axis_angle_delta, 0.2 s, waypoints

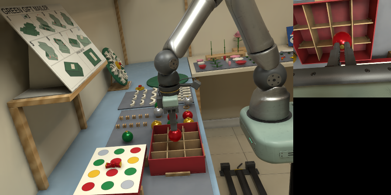R 416 191 143, 0 0 -100, 1 100 0, 9. Base. Camera 384 972 551, 13 -93 -35, -99 -8 -14

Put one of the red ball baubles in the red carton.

position: 0.0 0.0 -0.2; rotation: 0.93 -0.37 0.04 0.1; gripper: 0.7
